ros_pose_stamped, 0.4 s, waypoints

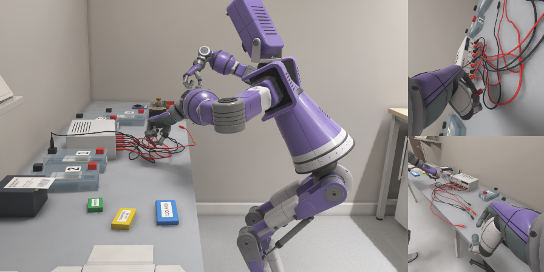R 522 -360 173, -29 29 -91, 71 70 0, 10, tips 17 29 107, 18 65 108, 7 44 74, -10 40 66. L 471 310 72, 24 44 -86, -92 38 -6, 0, tips 19 -37 106, 18 -58 108, 7 -45 63, -10 -44 56. Base. Camera -94 1640 518, 26 -93 -27, -96 -28 4
right_pose: {position: {x: 0.5217, y: -0.3602, z: 0.1730}, orientation: {x: -0.376, y: -0.903, z: -0.082, w: 0.193}}
right_gripper: {position: 0.0099}
right_thumb: {thumb_x: 0.0174, thumb_y: 0.0293, thumb_z: 0.1067}
right_index: {index_x: 0.0176, index_y: 0.0646, index_z: 0.1077}
right_middle: {middle_x: 0.0066, middle_y: 0.0437, middle_z: 0.0740}
right_ring: {ring_x: -0.0103, ring_y: 0.0402, ring_z: 0.0658}
left_pose: {position: {x: 0.4713, y: 0.3097, z: 0.0722}, orientation: {x: -0.542, y: 0.799, z: 0.121, w: 0.232}}
left_gripper: {position: 0.0000}
left_thumb: {thumb_x: 0.0188, thumb_y: -0.0369, thumb_z: 0.1058}
left_index: {index_x: 0.0183, index_y: -0.0582, index_z: 0.1077}
left_middle: {middle_x: 0.0067, middle_y: -0.0448, middle_z: 0.0625}
left_ring: {ring_x: -0.0102, ring_y: -0.0436, ring_z: 0.0556}
base: {forward: 0.0000, left: 0.0000, turn_left: 0.000}

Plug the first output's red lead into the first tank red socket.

right_pose: {position: {x: 0.5218, y: -0.3603, z: 0.1729}, orientation: {x: -0.376, y: -0.903, z: -0.082, w: 0.193}}
right_gripper: {position: 0.0097}
right_thumb: {thumb_x: 0.0169, thumb_y: 0.0288, thumb_z: 0.1065}
right_index: {index_x: 0.0176, index_y: 0.0644, index_z: 0.1077}
right_middle: {middle_x: 0.0066, middle_y: 0.0439, middle_z: 0.0736}
right_ring: {ring_x: -0.0103, ring_y: 0.0402, ring_z: 0.0659}
left_pose: {position: {x: 0.4713, y: 0.3111, z: 0.0723}, orientation: {x: -0.541, y: 0.798, z: 0.123, w: 0.234}}
left_thumb: {thumb_x: 0.0204, thumb_y: -0.0430, thumb_z: 0.1026}
left_index: {index_x: 0.0187, index_y: -0.0531, index_z: 0.1048}
left_middle: {middle_x: 0.0067, middle_y: -0.0448, middle_z: 0.0629}
left_ring: {ring_x: -0.0101, ring_y: -0.0430, ring_z: 0.0558}
base: {forward: 0.0000, left: 0.0002, turn_left: 0.000}
